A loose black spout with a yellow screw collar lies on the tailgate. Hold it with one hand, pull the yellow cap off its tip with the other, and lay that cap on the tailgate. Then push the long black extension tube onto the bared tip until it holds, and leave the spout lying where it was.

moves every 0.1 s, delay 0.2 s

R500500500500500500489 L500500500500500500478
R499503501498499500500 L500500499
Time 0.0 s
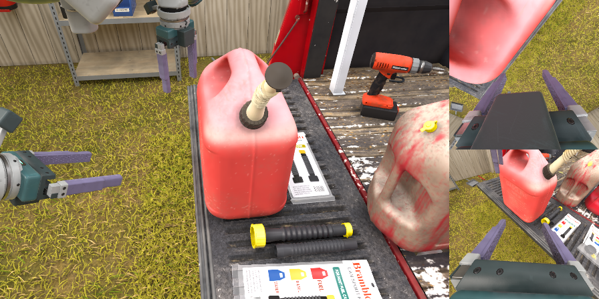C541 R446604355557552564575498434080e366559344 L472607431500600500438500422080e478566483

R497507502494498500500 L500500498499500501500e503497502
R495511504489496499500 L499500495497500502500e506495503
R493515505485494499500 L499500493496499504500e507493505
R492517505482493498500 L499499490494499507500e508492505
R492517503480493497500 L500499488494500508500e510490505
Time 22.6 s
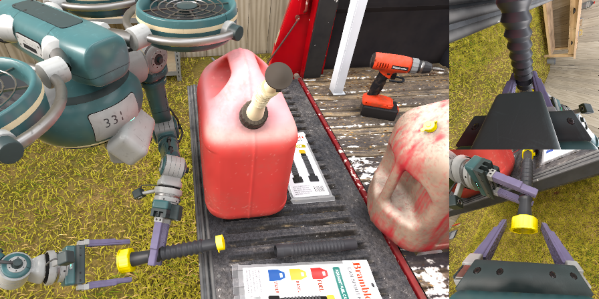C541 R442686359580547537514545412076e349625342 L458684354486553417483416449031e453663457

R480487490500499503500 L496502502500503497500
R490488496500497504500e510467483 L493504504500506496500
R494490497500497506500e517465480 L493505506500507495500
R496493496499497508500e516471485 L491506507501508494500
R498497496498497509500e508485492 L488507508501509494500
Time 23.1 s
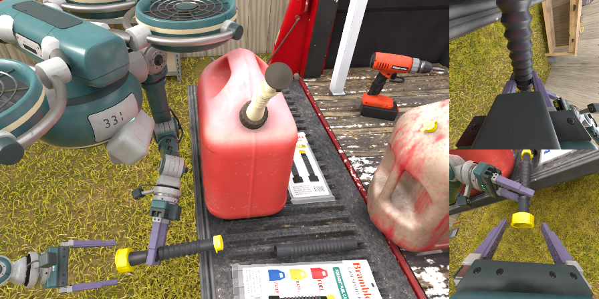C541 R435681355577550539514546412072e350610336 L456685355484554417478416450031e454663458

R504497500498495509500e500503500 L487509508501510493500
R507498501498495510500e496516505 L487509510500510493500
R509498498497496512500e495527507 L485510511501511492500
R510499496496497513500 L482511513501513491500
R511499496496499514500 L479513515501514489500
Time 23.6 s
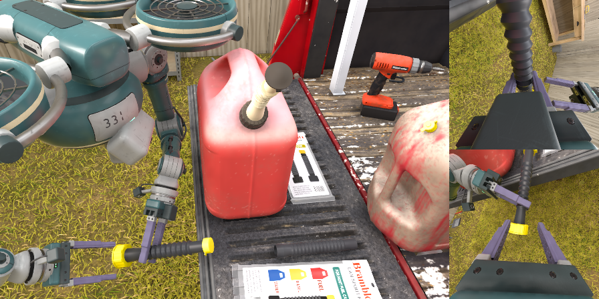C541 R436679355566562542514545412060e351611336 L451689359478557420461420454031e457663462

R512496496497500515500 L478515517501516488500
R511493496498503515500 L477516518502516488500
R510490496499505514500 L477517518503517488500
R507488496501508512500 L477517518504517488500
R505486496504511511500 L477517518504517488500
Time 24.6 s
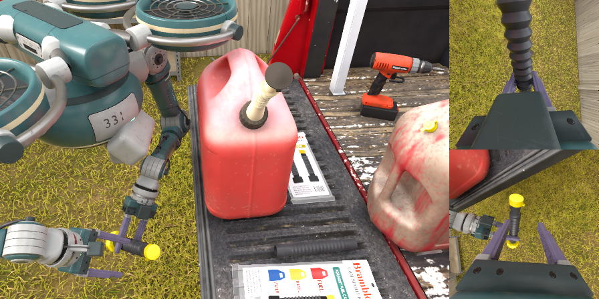C541 R442671352544582536478549416060e360624333 L430703375467573441418447480031e460662465

R500501503505507505500 L492507507502508494500
R501502503 L496503504501505497500
R501501502501501501500 L498501502
hold
L500500500500500500500
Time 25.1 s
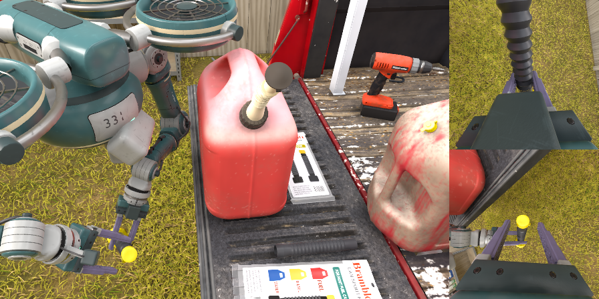C541 R442669352542583537463553424060e361624333 L426707379467578448411456491031e461662464

hold
R500502500500499500492
R502507503501498498500
R504513507503496496500
R506516509503494495500
R506516509503494495500
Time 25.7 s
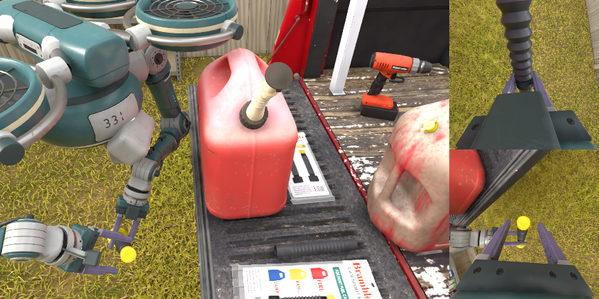C541 R442672353543581540466555424056e361626334 L426707379467578448411456491031e461662464

R506514508503495495500
R504511506502497496500
R502506503501498498500
hold
hold
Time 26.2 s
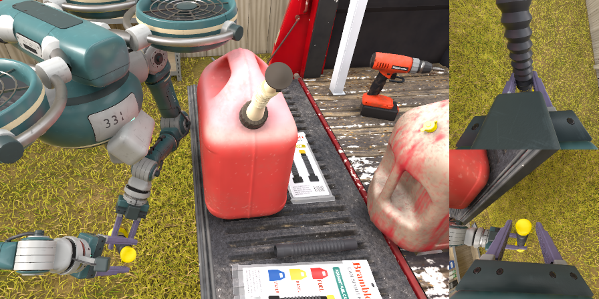C541 R445678357545576546475560424052e362631336 L426707379467578448411456491031e461662464

R500500500500500500460
R500500500500500500460
R500500500500500500460
hold
R500500500500500500460
R500500500500500500463
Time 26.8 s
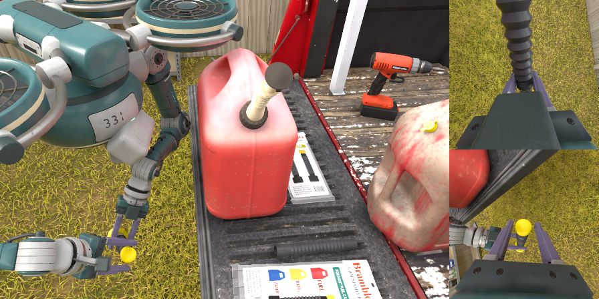C541 R445678357545576546476560424037e363631336 L426707379467578448411456491031e461662464

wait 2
R501498498
R504494494
R506489489
R508486486
R507487488
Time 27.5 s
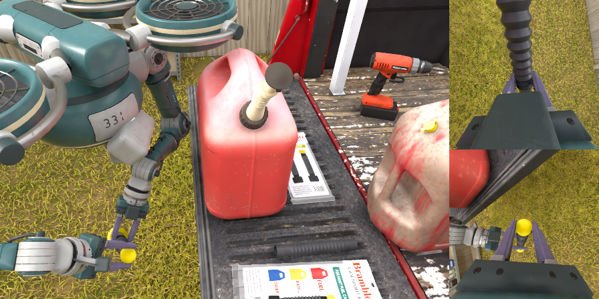C541 R445677356545576547476560424033e364631335 L426706378466578448411456491031e461662464

hold
R502497497
hold
hold
R508498498497499497500 L502497499500496503500
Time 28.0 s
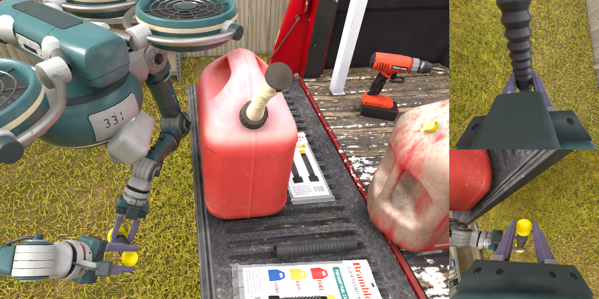C541 R448672352545576547476560424033e366631334 L426707379467578448411456491031e461662464

R517497497494498494500 L505494497500493506500
R528497498490497491500 L509490496499488509500
R534499501488496489500 L512488495499486511500
R538501504486496488500 L513485495499484513500
R539502506486496487500 L513484493499484514500
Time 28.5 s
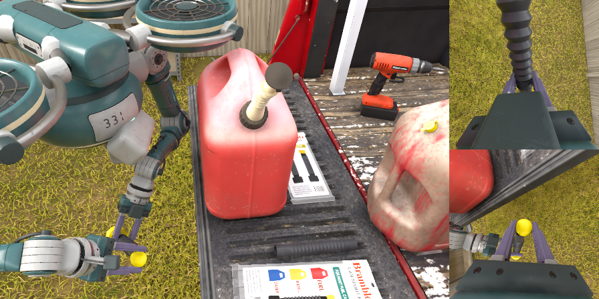C541 R456672351551576540484554417033e371634334 L429704378466575443417447480031e460662466

R540501507486496487500 L514484493499484513500
R540501508486496488500 L515484493499484513500
R540501508485496489500 L515483494499484513500
R541501508485497489500 L516483493499484513500
R540501508486497489500 L515484493498484513500
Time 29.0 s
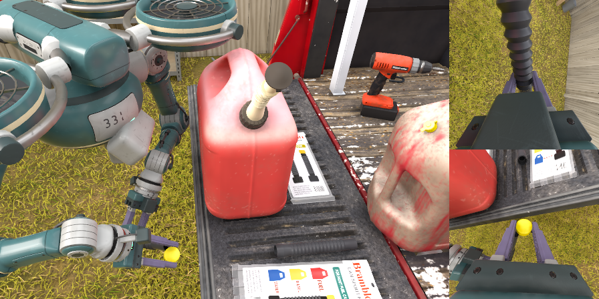C541 R475673355563573527500535406033e383640337 L435696374467566433439431462031e458662470

R539502508486497490500 L515484493498483513500
R537504508485496490500 L515484494499483514500
R536506508485496490500 L514485494499484513500
R530509506487497491500 L512487495499486512500
R523512504489498493500 L509490496499488509500
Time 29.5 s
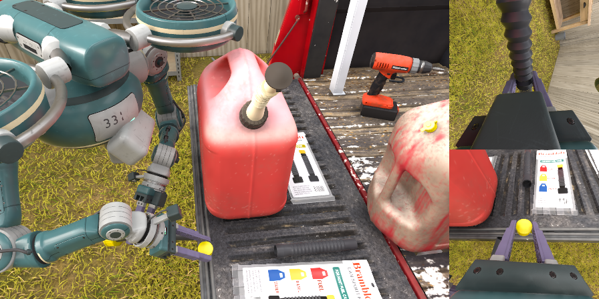C541 R493674359573567515510511401033e396645342 L443688371472558424467420451031e454663472

R513515502493499496500 L506494498499492506500
R506517500
R502517499499500499500 L501499499500499501500
R500516500
R500510500
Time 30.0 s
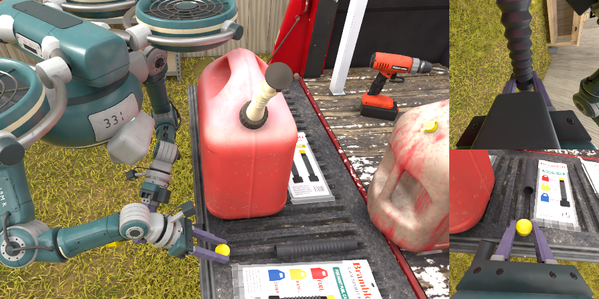C541 R500680360577563509512500401033e399648346 L445686370476555420481417448031e451663472

hold
R500501500
hold
hold
R500500500500500500519
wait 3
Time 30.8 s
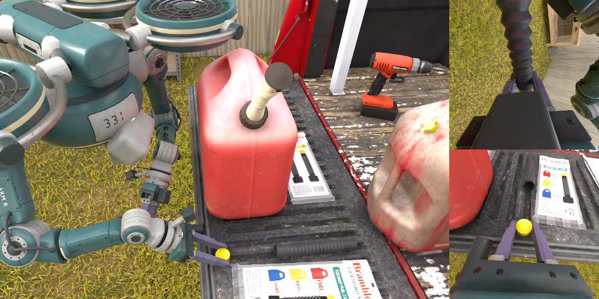C541 R500683360577563509512500401033e398649347 L445686370476555420481417448031e451663472

hold
hold
hold
hold
R500494500
R500483500
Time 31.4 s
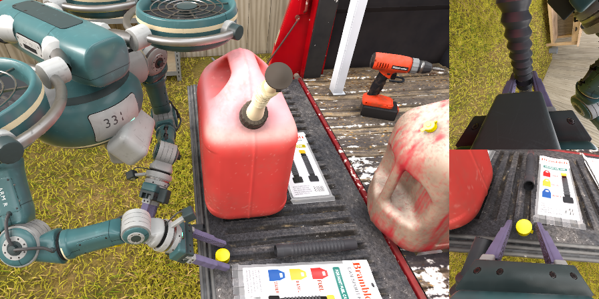C541 R500683360577563509512500401052e398649347 L445686370476555420481417448031e451663472

R508476500
R521477500498500499500 L500500500
R536482502496500498500
R547486503494500497500
R550489503495500497500
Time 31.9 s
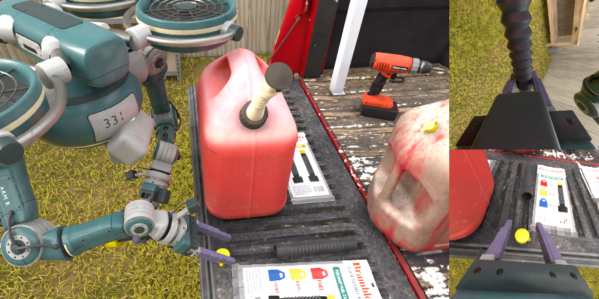C541 R507675360578562508512497401052e405646347 L445686370476555420481417448031e451663472

R549491502495500497500
R541494501495500497500
R531498501496501497500
R520500501497501498500
hold
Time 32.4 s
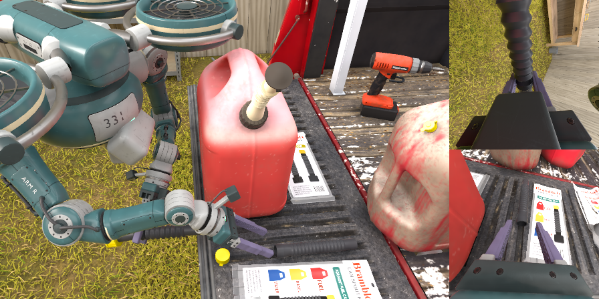C541 R527671361581559503512489401052e423639355 L445686370476555420481417448031e451663472

hold
hold
R505508500
R510515501
R513520503
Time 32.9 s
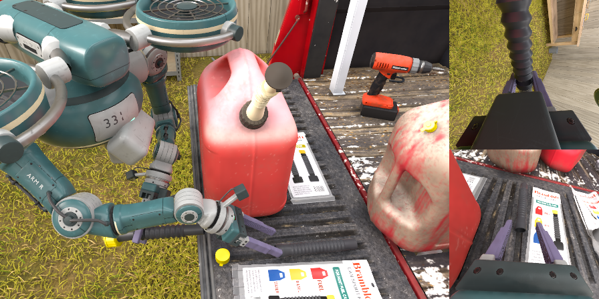C541 R530672361581558502511488401052e426638357 L445686370476555420481417448031e451663472

R513520503
R512519503
R511516502
R507510501
hold
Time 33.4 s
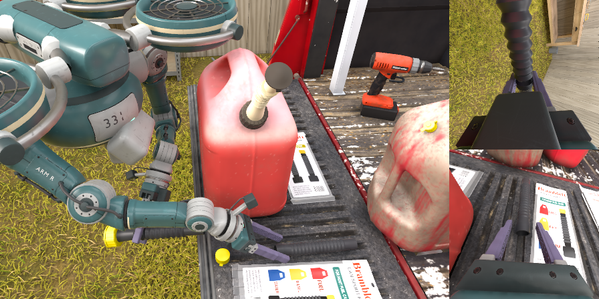C541 R536681362581558502511488401052e433634365 L445686370476555420481417448031e451663472

hold
R500500499500500500460
R500500500500500500460 L500500500
R500500500500500500460
hold
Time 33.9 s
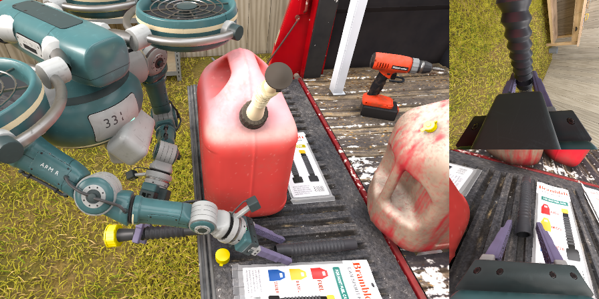C541 R537682362581558502511488401052e434633366 L445686370476555420481417448031e451663472

hold
R500500500500500500460
R500500500500500500467
hold
R499498500
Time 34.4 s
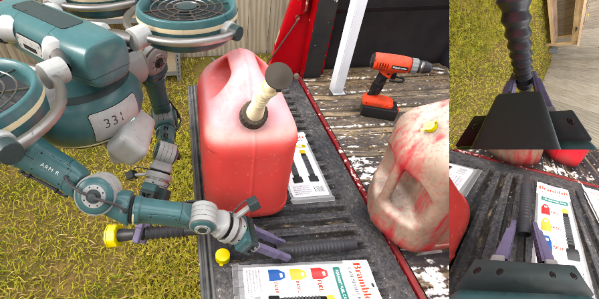C541 R536682362581558502511488401033e434633366 L445686370476555420481417448031e451663472

R496489500
R492478499
R489473498
R490476498
R494486499
R498493500
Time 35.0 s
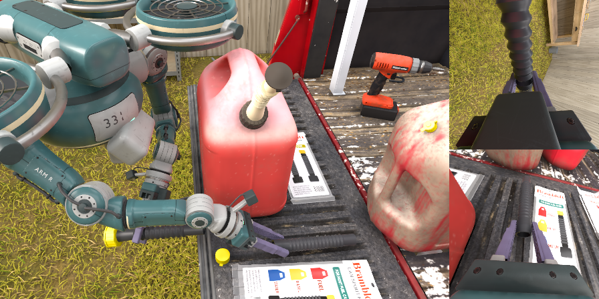C541 R533674362581558502511488401033e429636359 L445686370476555420481417448031e451663472

R500498500
hold
hold
hold
R487497502503500501500 L500499499
R474494504506501503500 L500499498
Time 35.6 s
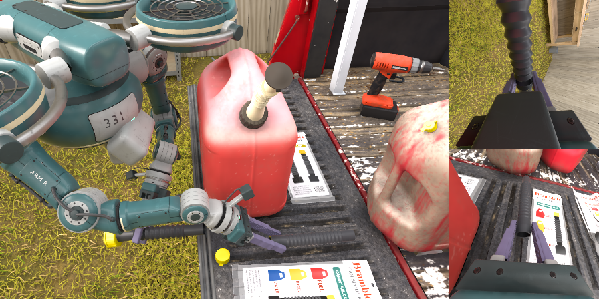C541 R532672362581558502511488401033e428636358 L445686370476555420481417448031e451663472

R461498508511503506500 L500498496499500501500
R458503512515504508500 L500498495
R455505514519505506500 L501498494499500501500
R454504513520505502500 L501498494499500501500
R453504510520505498500 L500498495
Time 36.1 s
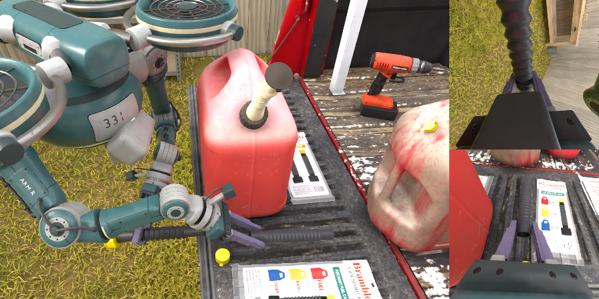C541 R516671366577563509506507400033e416644352 L445685369475554420482416449031e451663471

R456505509518504497500 L500498496499500501500
R465507508513503497500 L501498497
R475509507509501498500 L501499498
R487507504
hold
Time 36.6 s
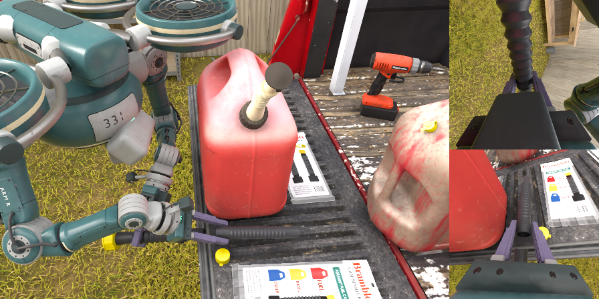C541 R498674370580557519501531405033e397652350 L446684367475553419483415450031e452663469

hold
hold
R496501500501501500500
R493502501
R491503501
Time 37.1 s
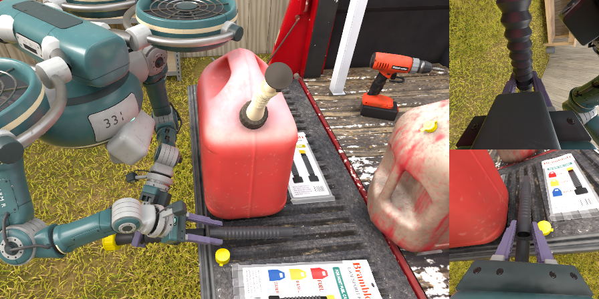C541 R497675370580556520501533405033e395652350 L446684367475553419483415450031e452663469

R493502500
R496499499
R498497499
R498496499
R498496499
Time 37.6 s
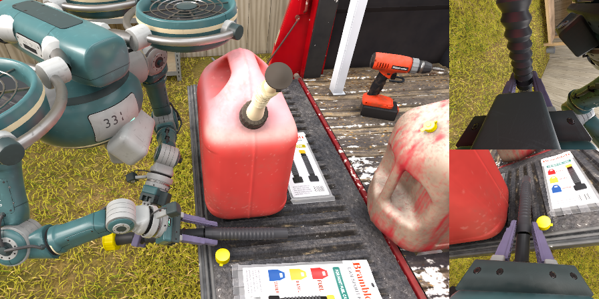C541 R494675370580556520501533406033e392653350 L446684367475553419483415450031e452663469

R498497499
R499497499
R498498499
R497499500500501499500
R495500500500502496500
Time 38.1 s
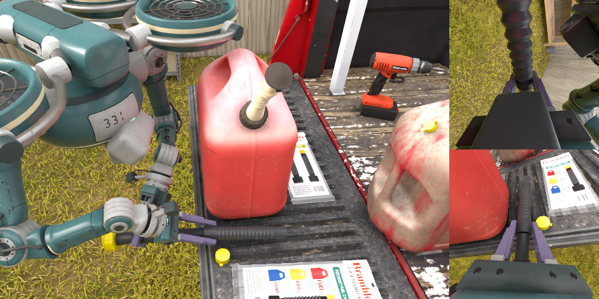C541 R493674369580556520501533406033e391652350 L446684367475553419481415450031e452663469

R494500500500503492500
R494500499500504489500
R495499499500504488500
R495500500500503490500
R494500500500502493500
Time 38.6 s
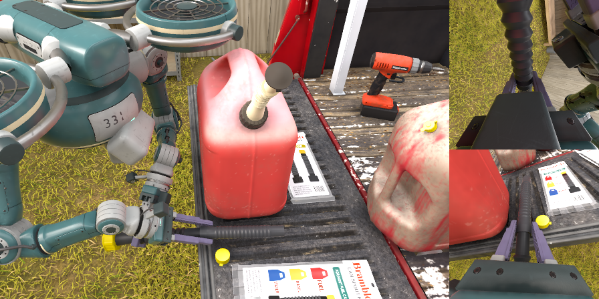C541 R491674369587546516500533406033e384655353 L446684367474553419482415450031e452663469

R494501500500501496500
R494501500
R494502500
R494502500
hold
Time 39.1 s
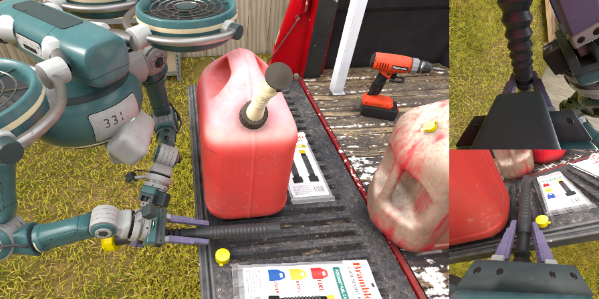C541 R489674369591539514501533406033e379656356 L445684367474553419482415450031e451663469

hold
R500501500
R504500500
R507500500
R507499500
R505499500
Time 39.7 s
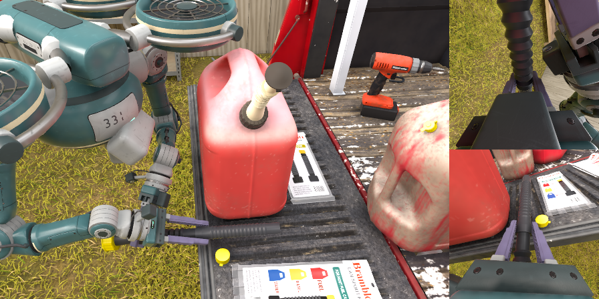C541 R489674369591539515501533406033e380656356 L445684367474553419482415450031e452663469

hold
hold
R500500499
R498500500500500500521
R498500500
R499500500500500500500
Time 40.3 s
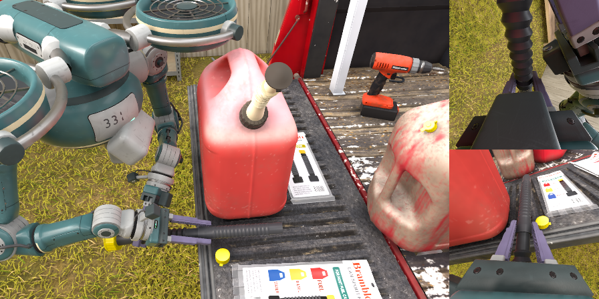C541 R490674369591540515501533406033e381656355 L446684367474553419483415450031e452663469

hold
hold
hold
R498499500
R491490497
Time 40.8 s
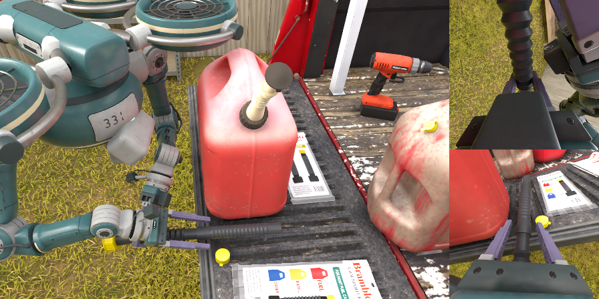C541 R490674369591540515501533406054e380656355 L446684367474553419483415450031e452663469

R482481492500500501520 L501500499
R469481483500498505500 L504500496500499499500
R459488476499495510500 L509500493500498498500
R452499471498493515500 L514499490500497497500
R448508471498491517500 L517499488500496496500
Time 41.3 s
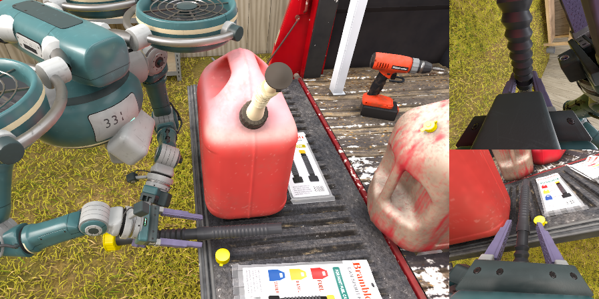C541 R482668366589543516500533406054e372650348 L447684366475553419483415450031e452663468

R444514476499491515500 L519499487500496495500
R442515481500490512500 L520500487501496495500
R442516491500490508500 L521500486501496496500
R448514498500490505500 L521500486501495496500
R459514504499492502500 L518499488500496496500
